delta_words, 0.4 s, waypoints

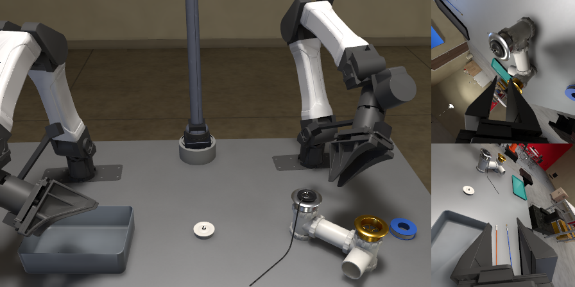R -223 513 623, 89 42 -18, 17 -67 -72, 53. L 244 537 728, -32 62 -72, 78 60 17, 24. Camera 677, 0 53 85, 100 0 0

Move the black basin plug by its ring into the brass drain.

R right 133 down 16 near 23 tipnear 16 ccw 22 tipright 1 open 1 L left 15 up 9 near 6 tipnear 4 cw 14 tipright 13 open 1
